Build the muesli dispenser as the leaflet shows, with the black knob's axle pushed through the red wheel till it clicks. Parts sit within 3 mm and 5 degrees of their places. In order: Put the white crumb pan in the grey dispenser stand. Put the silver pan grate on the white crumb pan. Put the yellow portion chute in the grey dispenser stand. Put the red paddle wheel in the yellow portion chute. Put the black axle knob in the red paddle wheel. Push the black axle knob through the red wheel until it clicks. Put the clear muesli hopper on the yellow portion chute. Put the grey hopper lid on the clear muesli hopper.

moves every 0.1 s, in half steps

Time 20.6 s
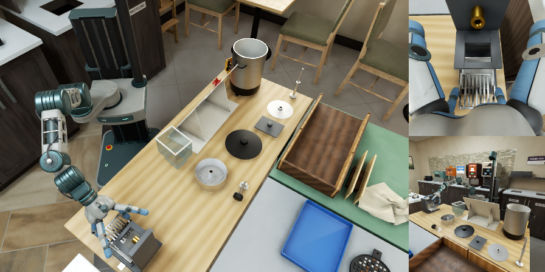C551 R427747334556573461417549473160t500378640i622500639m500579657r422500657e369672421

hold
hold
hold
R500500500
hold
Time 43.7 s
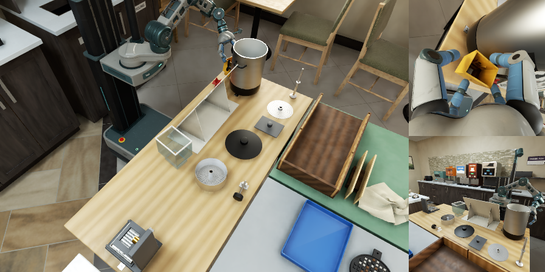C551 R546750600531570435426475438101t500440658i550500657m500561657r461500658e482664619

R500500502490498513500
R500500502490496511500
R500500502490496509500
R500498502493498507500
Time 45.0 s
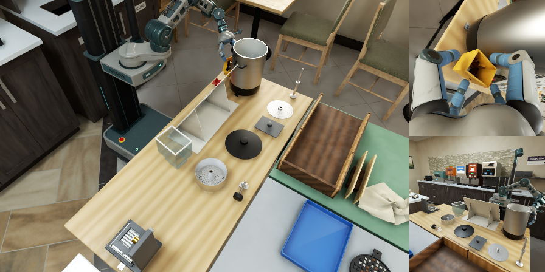C551 R545750600530568433430467436101t500440658i550500657m500561657r461500658e483666622

R493500493512492490500
R493500495512492490500
R493500495510494489500
R495500495507496493500
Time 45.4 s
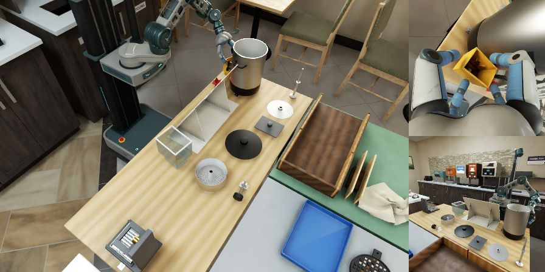C551 R544750599539569440432478430101t500440658i550500657m500561657r461500658e479659615

R496502497507496497500
hold
hold
hold
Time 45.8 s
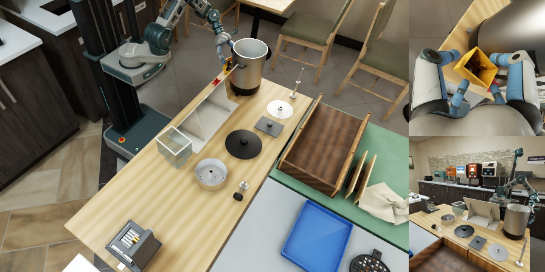C551 R544750599540570442433480429101t500440658i550500657m500561657r461500658e478658613

Rt500512500i498500500m500489500r509500500
Rt500519500m500488500
Rm500489500r507500500
Rm500490500
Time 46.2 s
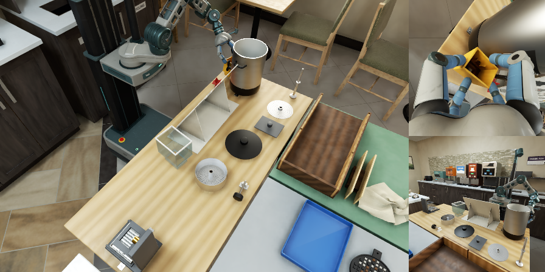C551 R544750599540571442433480429076t500456658i548500657m500551658r469500658e478658613

Rt500507499m500490500
Rt500510499
Rt500512498
Rt500514497
Rt500515496
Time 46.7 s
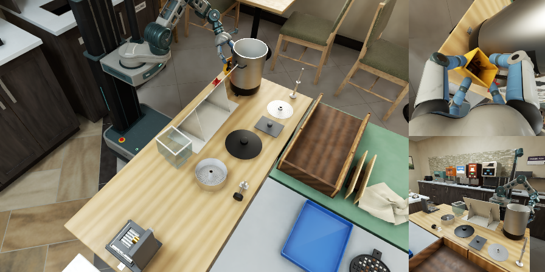C551 R544750599541571442433480429075t500458658i548500657m500552659r469500658e478658613

Rt500515495
hold
hold
R500498500
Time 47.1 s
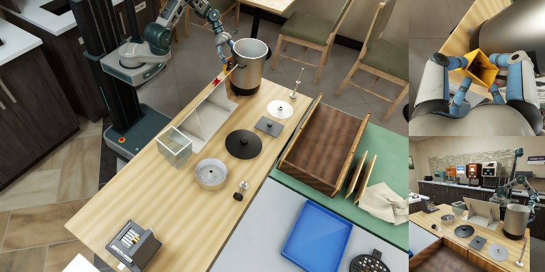C551 R544750599541571442433480428075t500461657i548500657m500555659r469500658e478657613

R502498502
R501496506503500496500
R501492508505500493500
R499488508507500493500
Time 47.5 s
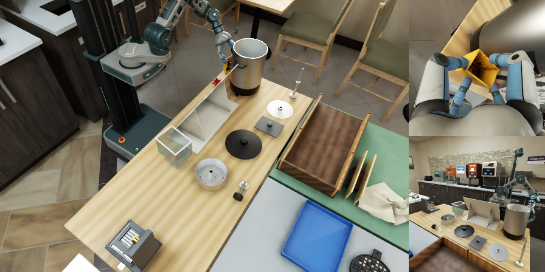C551 R544749600542571443432483428075t500462657i548500657m500556659r469500658e477657613

R499486508509500493500
R497486508509500493500
R497488506507500493500
R499492504507500495500
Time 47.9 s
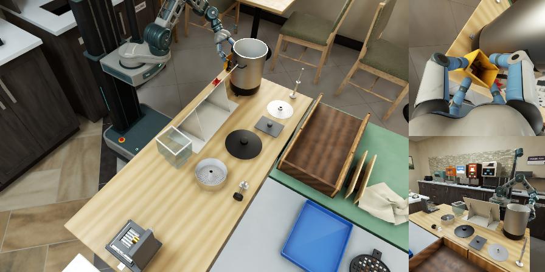C551 R544747602546572448432491427075t500462656i548500657m500556659r469500658e474654610

R500494502
R500496500
R500498502
hold
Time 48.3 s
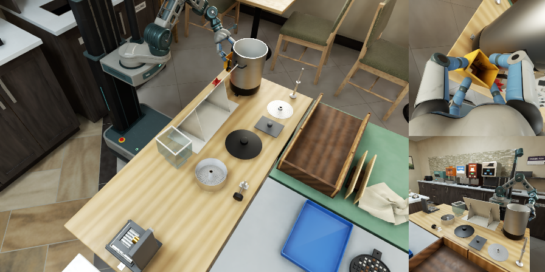C551 R544746603547572449432493427075t500462656i548500657m500556659r469500658e474653609

hold
hold
R490478509
R483452517500498498500
R483430519500496498500
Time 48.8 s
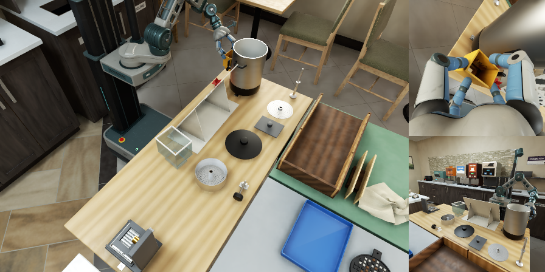C551 R542741605547572450432494427075t500463656i548500657m500556659r469500658e471650608

R488418514500492498500
R491404505502488498500
R489396492502484498500
R481398470502482498500
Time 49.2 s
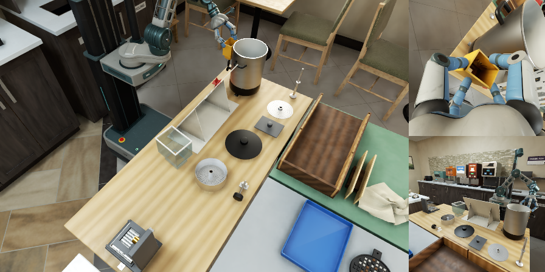C551 R540721606553572455439496421075t500463656i548500657m500556659r469500658e463640599

R471408453500484498500
R461428431500484500500
R451450417500484502500
R448466406502486502500
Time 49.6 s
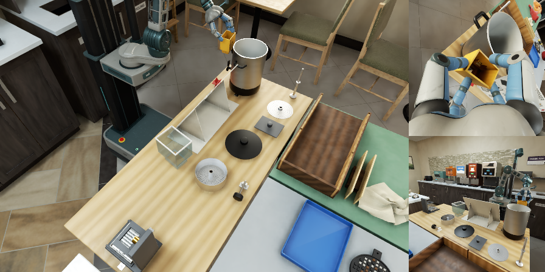C551 R532705593558572463450497413075t500463656i548500657m500556659r469500658e450631577

R451474401501486504500
R458478398501486504500
R462482397502486502500
R467482393502486502500
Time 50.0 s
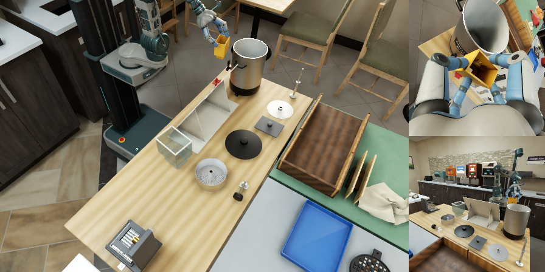C551 R523700571561574471460497408075t500463656i548500657m500556659r469500658e435630550

R469482394501484504500
R469484392503484505500
R467484393504484503500
R463484395504484501500
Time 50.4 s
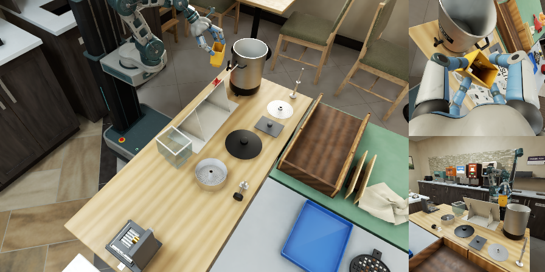C551 R516697548563575480472498404075t500463656i548500657m500557659r469500658e414634533

R458484398502484500500
R449482400502484500500
R445482406502484498500
R443484416503484496500
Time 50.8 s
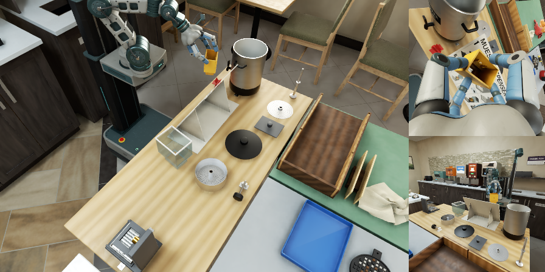C551 R506693527565575488484499401075t500463656i548500657m500557659r469500658e392636536

R445488430502486498500
R454490446502490498500
R462492457502492498500
R474494471500494498500
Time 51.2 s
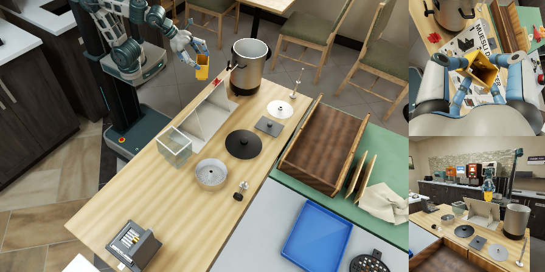C551 R495691515567574495492500400075t500463656i548500657m500557659r469500658e385634543

R485498483
R493500493
R498500498
hold
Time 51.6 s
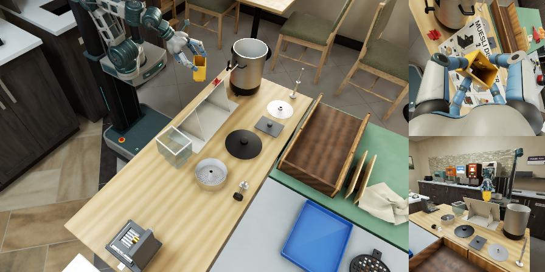C551 R493691512567574495493500400075t500463656i548500657m500557659r469500658e384634544

hold
hold
B500500496
B500500489
B500500480
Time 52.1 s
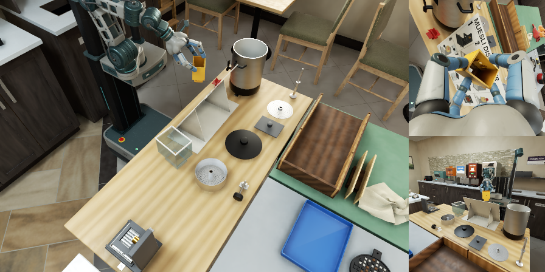C551 R492691510567574494491500400075t500463656i548500657m500557659r469500658e384634544

B500500473
R498500498 B500500466
B500500459
B500500452
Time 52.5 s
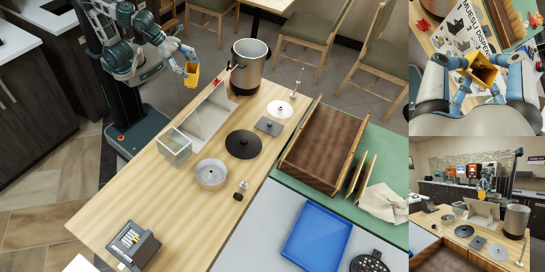C551 R483691499566574486480500402075t500463656i548500657m500557659r469500658e380634545

B500500447
B500500441
B500500436
B500500432
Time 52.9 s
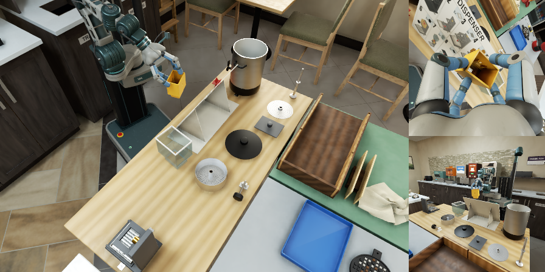C551 R465691483562574474462500408075t500463656i548500657m500557659r469500658e373634547

R498498500 B500500428
B500500424
B500500422
R500500500 B500500420
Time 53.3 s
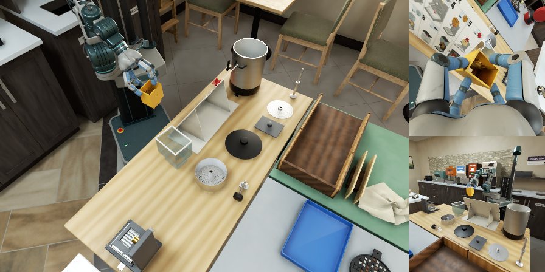C551 R440691468554574461441500419075t500463656i548500657m500557659r469500658e365634552

B500500419
B500500418
B500500419
B500500420
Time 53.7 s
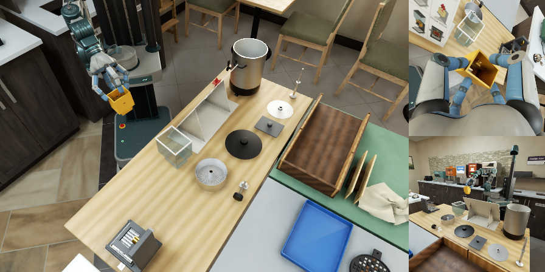C551 R413691460544574450425500434075t500463656i548500657m500557659r469500658e359634559

B500500422
B500500424
B500500428
B500500432
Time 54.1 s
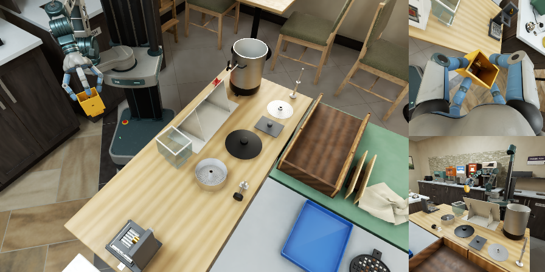C551 R384691458531574441412500453075t500463656i548500657m500557659r469500658e354634567

B500500437
B500500442
B500500448
B500500454
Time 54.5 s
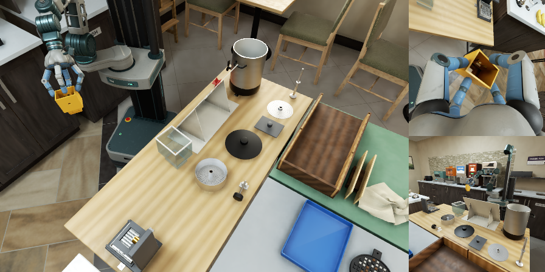C551 R359691461519574435404500472075t500463656i548500657m500557659r469500658e352634573

B500500461
R502500500 B500500468
B500500475
B500500483
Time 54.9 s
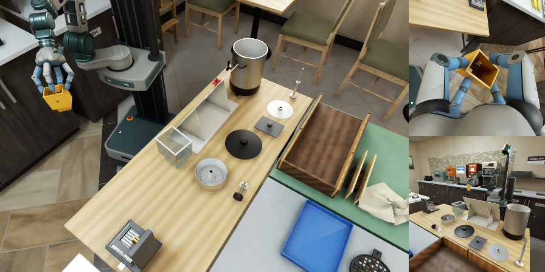C551 R348691465513574434402500481075t500463656i548500657m500557659r469500658e351634578

R502498498 B500500490
B501500499
B506500508
B514501520
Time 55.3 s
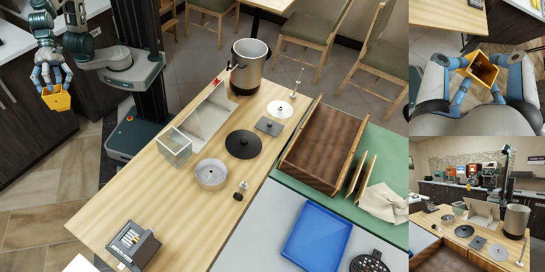C551 R348691464513574434402500481075t500463656i548500657m500557659r469500658e350634577

B523501532
R501502496 B530501542
B537502550
R502500498 B543503559
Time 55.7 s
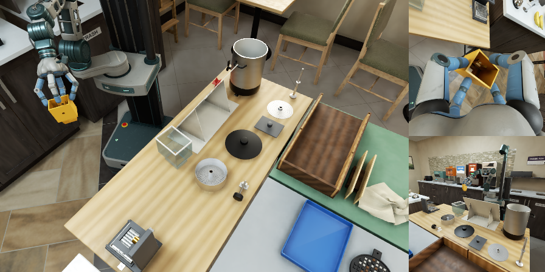C551 R359691447521574436405500469075t500463656i548500657m500557659r469500658e348634559

B547503564
R502500498500498500500 B551503568
B554504572
B556504575
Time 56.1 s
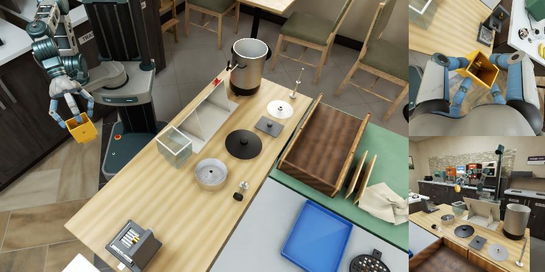C551 R384691422535574442414500449075t500463656i548500657m500557659r469500658e348634529

B556504574
B554504573
B552504571
B549503565
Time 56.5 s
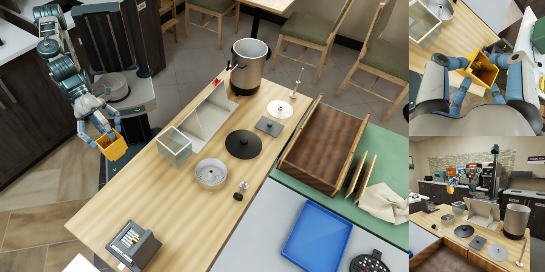C551 R420691399548574453430500428075t500463656i548500657m500557659r469500658e356634497

B544503557
B538502551
B531502542
R498500502 B524502532
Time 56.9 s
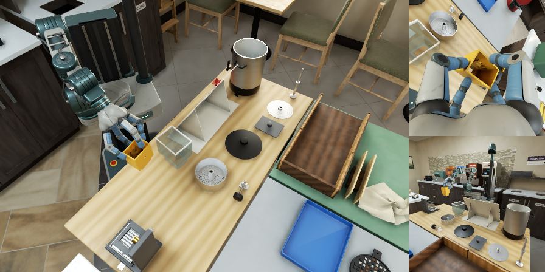C551 R443691390555574461442500419075t500463656i548500657m500557659r469500658e366634476

B516501521
R496498501 B508501509
hold
hold
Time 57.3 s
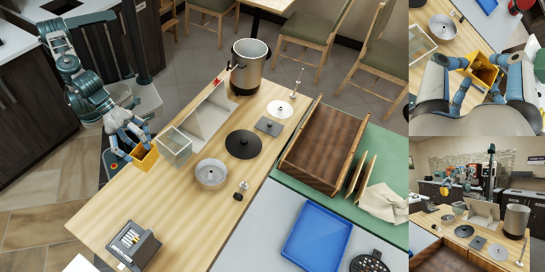C551 R446691388556574462444500417075t500463656i548500657m500557659r469500658e369634471

hold
R500500500500502500500
R500500500
hold
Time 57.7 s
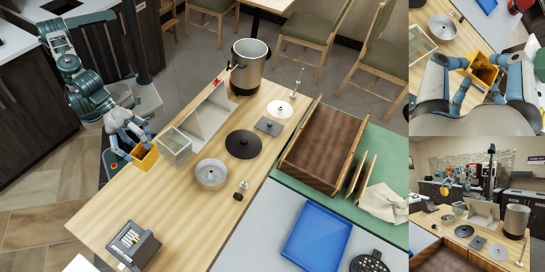C551 R446691389555574462443500418075t500463656i548500657m500557659r469500658e369634471

hold
hold
R499500496 B500500500
R492510476
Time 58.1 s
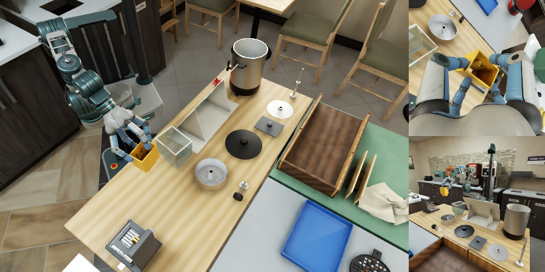C551 R447691388555574462443500418075t500463656i548500657m500557659r469500658e369634471

R485520453498502500500
R477530429496502501500
R472536412496502501500
R469538404496504501500
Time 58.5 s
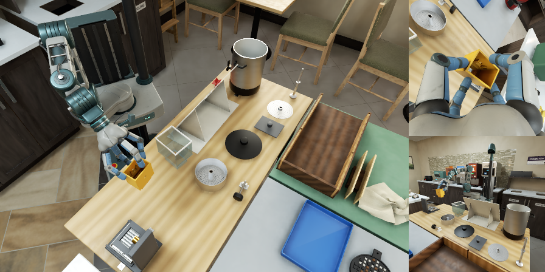C551 R442697374554574460443498418075t500463656i548500657m500557659r469500658e375630461

R467540403496504501500
R469540404494504501500
R469540406
R470536412496504501500
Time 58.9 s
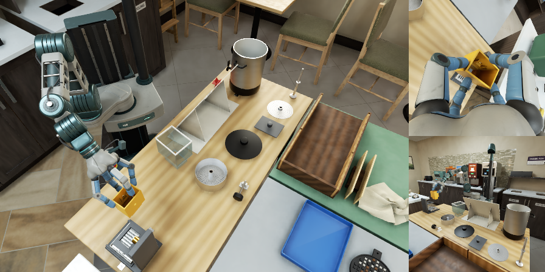C551 R435707351553573457441495420075t500463656i548500657m500557659r469500658e380631443

R474532423496504501500
R480524436494502501500
R484518451
R489512466
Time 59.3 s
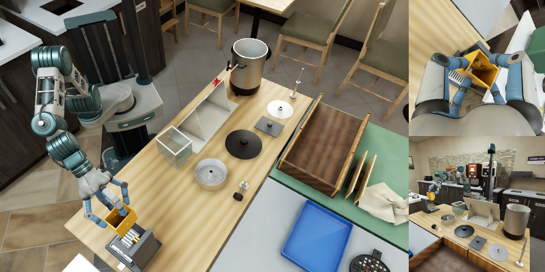C551 R430712338552572455440493420075t500463656i548500657m500557659r469500658e381634430

R495508481498502500500
R497504491
hold
R500498500
hold
